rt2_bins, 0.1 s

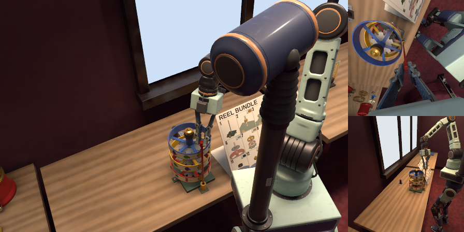R 233 238 305, -24 16 -96, -56 -83 0, 14. Base. Camera -551 376 1166, 73 -4 -68, -13 -99 -7

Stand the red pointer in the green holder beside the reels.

0 127 128 126 128 128 128 255 128 128 128
